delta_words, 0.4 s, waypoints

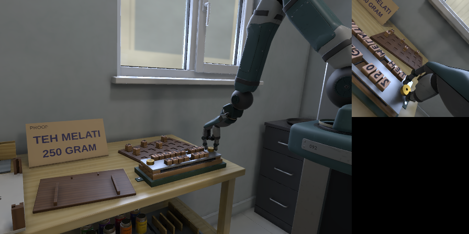R 158 295 884, 0 100 0, -60 1 80, 3, tips 3 34 125, 28 60 126, 7 44 70. Base. Camera 365, 1 20 98, 100 -5 0

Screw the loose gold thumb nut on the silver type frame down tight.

R right 0 tipaway 0 close 3t514507497i491492496m500500500 B500500500
